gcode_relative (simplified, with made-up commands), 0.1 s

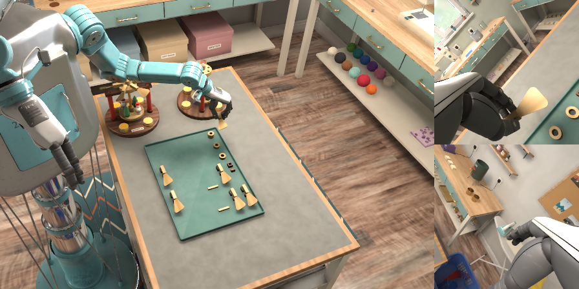R 440 -115 615, 0 0 -100, 100 -8 0, 96, tips 15 -12 123, 21 106 124, 4 106 125. L 271 584 150, 0 0 -100, -60 -80 0, 8, tips 15 -35 124, 23 -58 126, 6 -58 125. Base. Camera 966 -324 1208, -42 54 -73, 76 65 4

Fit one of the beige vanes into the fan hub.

T2 G91 G1 X-18.0 Y10.6 Z10.8 A0.1 B-0.1 C-1.3 S0.0
